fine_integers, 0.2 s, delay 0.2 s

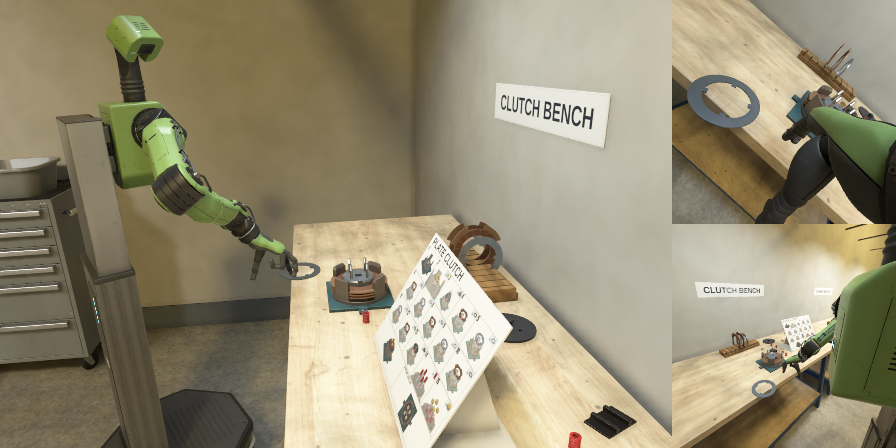R 280 -342 63, -3 0 -100, 94 -35 -3, 96, tips 15 -12 123, 24 102 126, 7 106 125, -10 40 66. Base. Camera -279 -1542 646, 52 79 -32, 83 -56 -5
28031,-34162,6267,-25678,-17825,411,9600,1550,-1218,12303,2354,10151,12565,668,10649,12512,-974,4034,6575,0,0,0

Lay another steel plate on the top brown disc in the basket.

28014,-34103,6166,-25338,-18582,712,8622,1550,82,12403,2354,9551,12564,668,9649,12512,-972,4034,6585,-5,0,17
